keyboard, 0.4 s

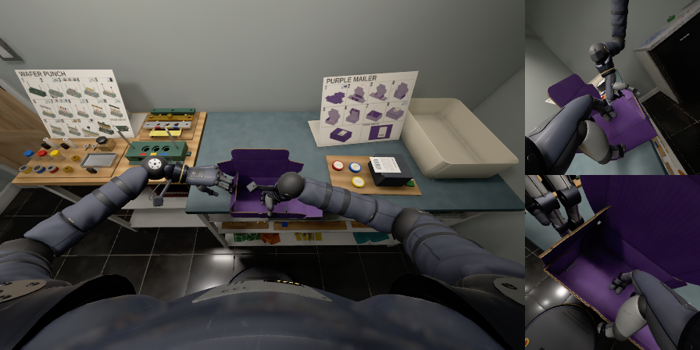R 15 636 259, -16 90 -40, -16 38 91, 63, tips 15 7 124, 24 86 125, 6 85 124, -9 40 66, -21 39 59. L -139 564 296, 41 91 2, -91 41 -3, 49, tips 15 -14 124, 23 -79 126, 6 -78 125, -10 -40 66, -21 -39 60. Base. Head 0 57. Camera 1547, 0 84 55, 100 0 0

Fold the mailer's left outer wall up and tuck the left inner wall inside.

R> z10 L> d23 f11 w3 j3
